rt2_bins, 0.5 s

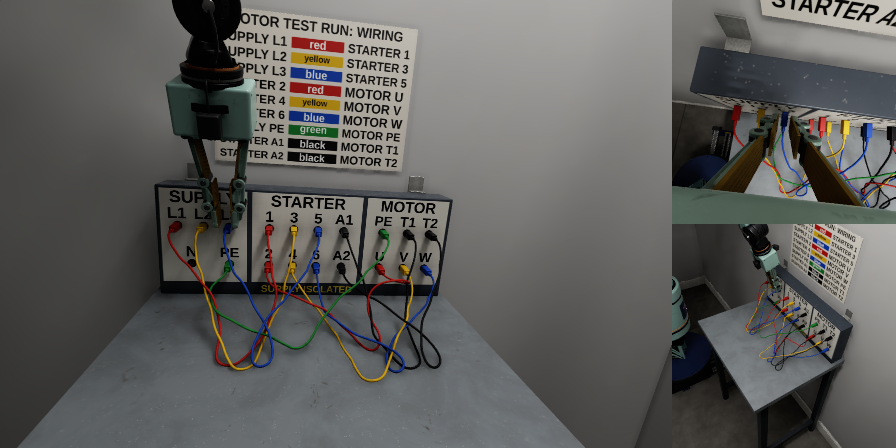R 697 -241 185, 31 14 -94, 41 -91 0, 22. Base. Camera 155 -617 337, 93 27 -24, 29 -95 7

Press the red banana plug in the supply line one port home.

0 105 179 148 128 128 128 223 128 128 128
